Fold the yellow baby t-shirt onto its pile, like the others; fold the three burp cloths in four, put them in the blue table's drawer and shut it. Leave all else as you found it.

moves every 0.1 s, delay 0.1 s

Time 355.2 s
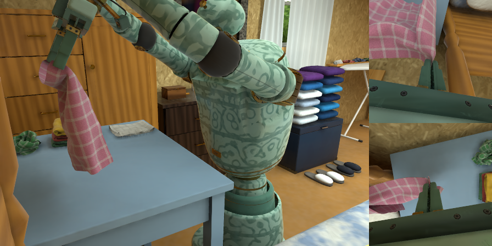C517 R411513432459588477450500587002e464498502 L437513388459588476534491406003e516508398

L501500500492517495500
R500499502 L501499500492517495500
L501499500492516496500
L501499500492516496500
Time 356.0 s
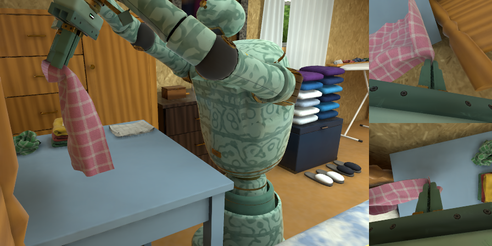C517 R411513433460588476449500586002e462498503 L437513387460588477485468406003e515510398

L502499499492516496500
R500499502 L502499499493516495500
L501499499493516495500
L501499499492516496500
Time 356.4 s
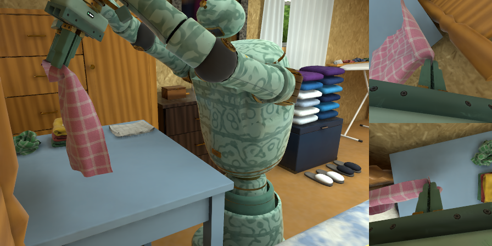C517 R411513433459588477450500586002e461498503 L437513387460588476462460417003e514511399

R500499501 L502499499493515496500
L502500499494514496500
R500499502 L501499500495511497500
L501499500496508498500
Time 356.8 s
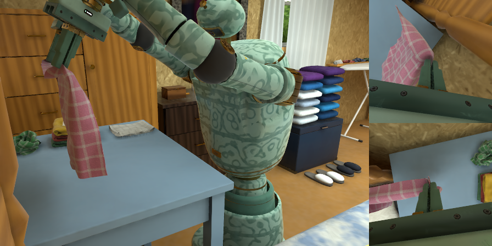C517 R410513433460588476450500586002e461498503 L438513386460588476445456429003e514511399

hold
hold
hold
hold
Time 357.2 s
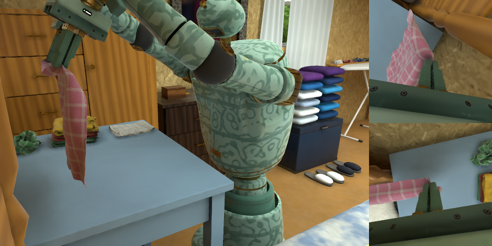C517 R410513434460588476450500586002e461498504 L438513386460588476439455435003e514512399

hold
hold
hold
hold
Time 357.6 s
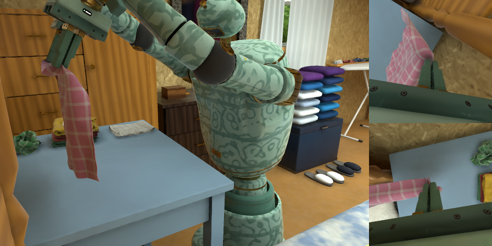C517 R410513434460588476450500586002e461498504 L438513386460588476439455435003e514512399

hold
hold
hold
hold
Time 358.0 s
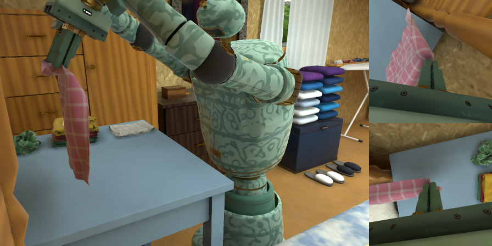C517 R410513434460588476450500586002e461498504 L438513386460588476439455435003e514512399

hold
hold
hold
hold
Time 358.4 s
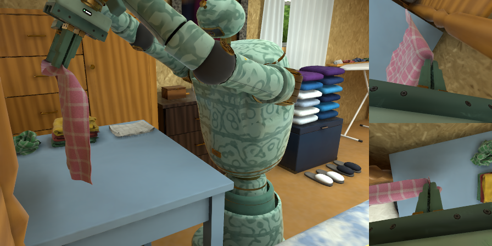C517 R410513434460588476450500586002e461498504 L438513386460588476439455435003e514512399

hold
hold
hold
hold
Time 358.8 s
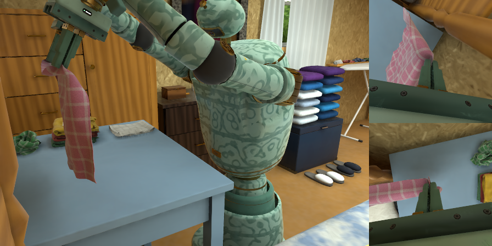C517 R410513434460588476450500586002e461498504 L438513386460588476439455435003e514512399

hold
hold
hold
hold
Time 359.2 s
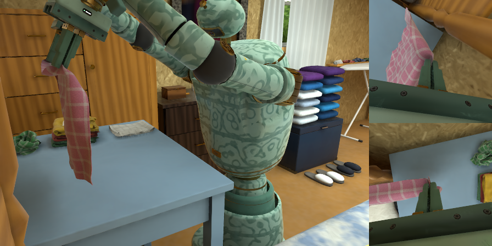C517 R410513434460588476450500586002e461498504 L438513386460588476439455435003e514512399

hold
hold
hold
hold
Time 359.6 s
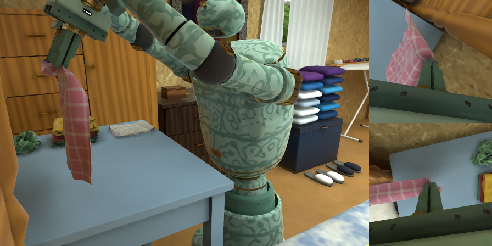C517 R410513434460588476450500586002e461498504 L438513386460588476439455435003e514512399

hold
hold
hold
hold
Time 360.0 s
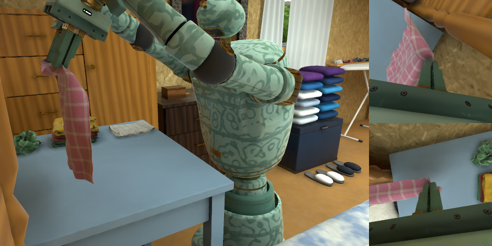C517 R410513434460588476450500586002e461498504 L438513386460588476439455435003e514512399

hold
R506499503 L505499503
R511499507501500499500 L511499507501499499500
R517498512 L517499511502498499500
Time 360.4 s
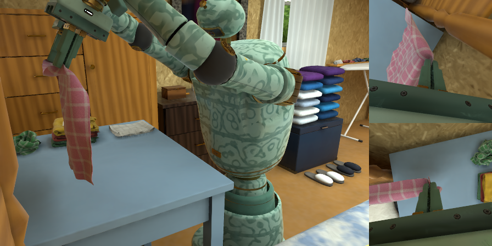C517 R412513435460588477450500586002e458498507 L440513387460589476439455434003e515512397

R521498514501500498500 L521499513502498499500
R523499516501500497500 L524499514502498498500
R524500516502500497500 L524499515502498497500
R524500516502501497500 L524499515503498497500
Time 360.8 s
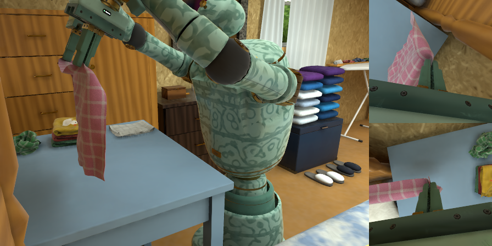C517 R421513440462590478449500586002e452497516 L448513393462590477441458432003e522510392

R523499516502501497500 L524500516503498498500
R523499516502500497500 L524500515503498498500
R523500516502500497500 L524500515503498498500e520485493
R523500517 L524500516503498497500e522484494
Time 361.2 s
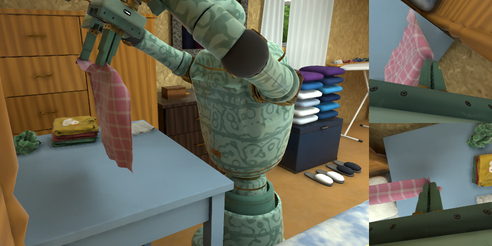C517 R431513446465592480450500586002e450493523 L458513399465591480442462428003e530505388

R523500517502500497500 L524499516e518485496
R523500517 L523500516502499498500e518488496
R523499517502500498500 L523499516502499498500e518485498
R524501518502501498500 L524500517502499498500e520486498
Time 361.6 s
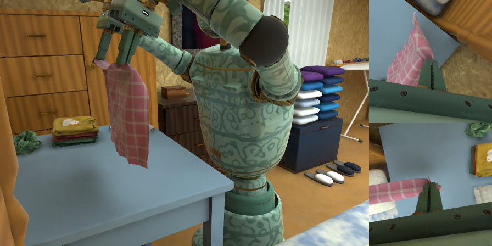C517 R439513452467593481450500586002e449491528 L466513405467593481442464427003e536501386

R524501519 L524501518502499498500
R523502519501500498500 L524502518502499498500
R523503519501500498500e499495514 L524502518502499498500
R522503518502500497500 L523503518502499498500
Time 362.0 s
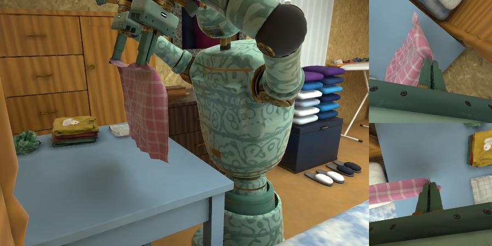C517 R450514461470594482450500587002e449487536 L477514413470594483442468425003e545496385

R521504516 L522504517501499498500
R521505515501500498500 L520505515501499498500
R520506514501500498500 L519506513501499498500
R519510512 L519510512502498499500
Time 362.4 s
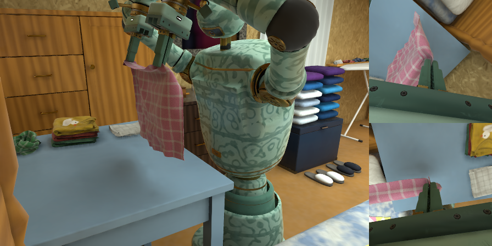C517 R457516467472595484450500586002e449485540 L484516419472595484443470424003e549494385

R516514510 L517514510
R512519508 L513519507501498500500
R507521505 L507521504501498499500
R497522499e490514496 L497522499
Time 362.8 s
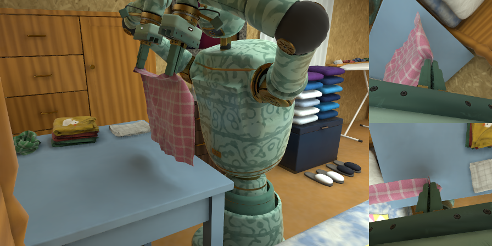C517 R463524470473595484450500586002e448486543 L491524423473595484445471422003e552497383

R489520493e488518493 L489521494
R484520491 L484520491
R484519490 L483519490
R484519491500501500500 L484519491
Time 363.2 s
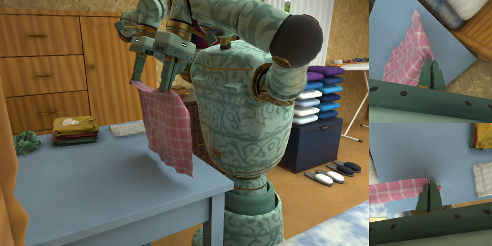C517 R457533467473595485450500586002e443493540 L485533420474595485445472421003e548503381

R485518491 L485518491500500500500
R484518491500500499500 L485518491
R484518491 L484518491500500499500
R484518491500500499500 L484518492
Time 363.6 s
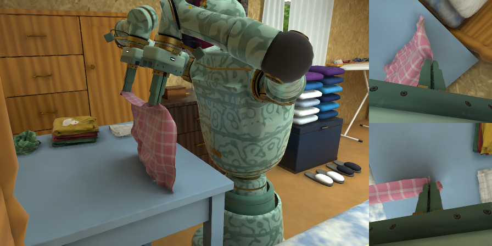C517 R451539463474596485450500587002e441499538 L479540416474595485445473421003e545508380

R484517491 L484518492501500500500
R485517491501500500500e494519494 L485518491501500500500
R485518491501500499500e494521493 L484518490
R484518491 L484517491
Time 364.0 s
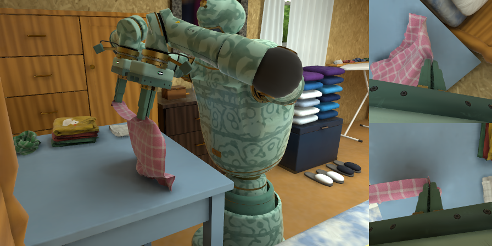C517 R444548459476596487450499587002e438508534 L471548412476596486445475421003e540517379

R484518491 L484517492500500500500e489519501
R485518491 L485518492500499500500
R485517491500500500500 L485518491501498500500
R484517491 L484518491501498500500
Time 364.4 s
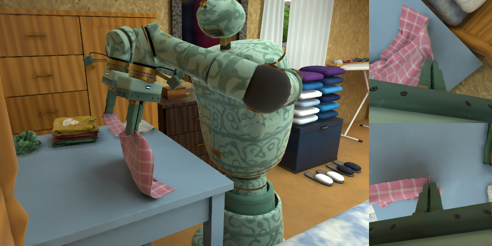C517 R438555456476596487450499587002e436514532 L465555408476596486445475420003e537523379

R484518491 L484518491
R485518491 L484518491500498500500
R485518491500500500500 L485518491
R485518491500500499500 L485518492500498501500
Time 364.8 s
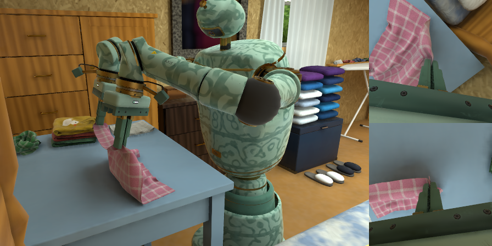C517 R430564451477596487450499586002e436522529 L458564404478597487447477418003e532530381

R484518491 L484518491500498501500
R484517491 L484517491501498500500
R484517491 L484517492501497500500
R485518491 L484518491501496501500
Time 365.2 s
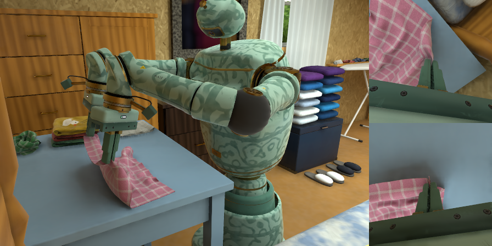C517 R423572447478597488450500586002e436529525 L451572400478597487450478416003e528536383

R484518491 L484518491500495502500
R485518491499500501500 L484518491500494502500
R485518491 L484517492501494502500
R484517491 L484517491501494502500
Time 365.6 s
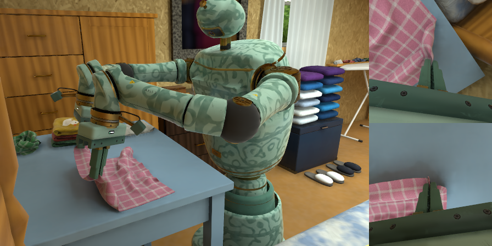C517 R417580443477597487450499586002e438534521 L444580396478597487458478412003e524541386

R484517490499500501500 L484516491501494503500
R483516490 L483516490501494503500
R483516490499501502500 L483515490500494503500
R483514490498501502500 L483514491500493503500
